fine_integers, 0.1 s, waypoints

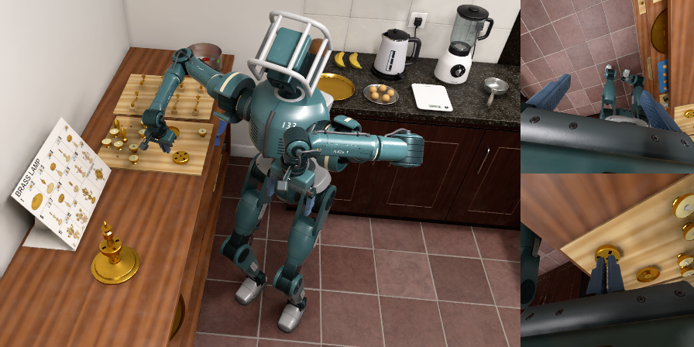R 171 -457 130, -30 -7 -95, 24 -97 -1, 5. L 382 228 443, 0 0 -100, 0 -100 0, 110. Base. Camera 1208 657 1407, -62 -39 -68, -57 82 4
17136,-45653,12974,30492,3771,-4886,477,38158,22842,44273,31403,2,-12,11000,0,0,0

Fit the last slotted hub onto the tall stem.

14477,-45988,11748,31065,386,-4955,4000,38168,22847,44262,31405,3,-8,11000,-7,6,-3
